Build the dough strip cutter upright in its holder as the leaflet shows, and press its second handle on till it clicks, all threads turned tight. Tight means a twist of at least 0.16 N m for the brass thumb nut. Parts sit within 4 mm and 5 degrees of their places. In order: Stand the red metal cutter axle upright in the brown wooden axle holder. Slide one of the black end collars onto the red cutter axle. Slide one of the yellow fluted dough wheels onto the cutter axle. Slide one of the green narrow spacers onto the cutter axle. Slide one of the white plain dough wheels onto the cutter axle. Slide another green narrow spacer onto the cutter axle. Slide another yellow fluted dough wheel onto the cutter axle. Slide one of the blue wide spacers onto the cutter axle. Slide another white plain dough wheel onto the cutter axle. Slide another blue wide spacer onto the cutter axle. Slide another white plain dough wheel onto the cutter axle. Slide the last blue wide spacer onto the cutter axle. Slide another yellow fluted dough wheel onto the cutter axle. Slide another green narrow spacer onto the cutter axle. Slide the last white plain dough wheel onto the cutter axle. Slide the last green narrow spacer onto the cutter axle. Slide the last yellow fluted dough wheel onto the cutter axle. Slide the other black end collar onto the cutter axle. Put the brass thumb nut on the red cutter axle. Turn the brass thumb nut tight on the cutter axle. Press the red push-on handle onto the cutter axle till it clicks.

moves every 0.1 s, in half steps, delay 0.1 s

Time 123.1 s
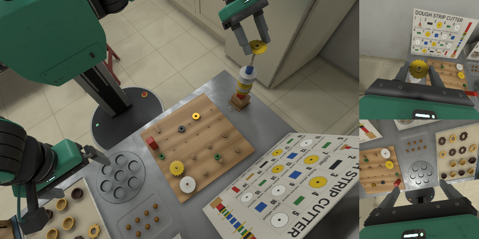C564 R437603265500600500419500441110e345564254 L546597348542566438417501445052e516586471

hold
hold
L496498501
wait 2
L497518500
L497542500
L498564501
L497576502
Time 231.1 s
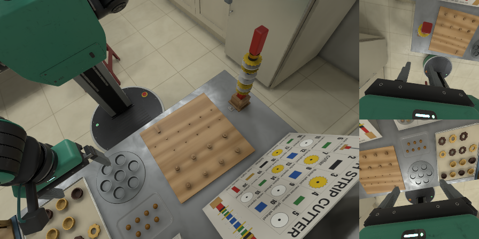C564 R437603265500600500419500441110e345564254 L531574371501600500418501442046e519560453

hold
hold
hold
hold
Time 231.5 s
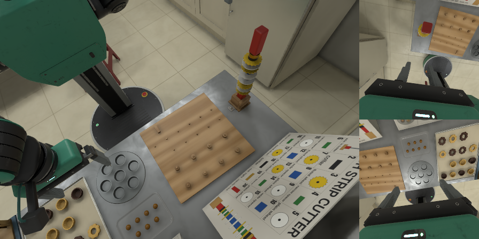C564 R437603265500600500419500441110e345564254 L531574371501600500418501442046e519560453

done
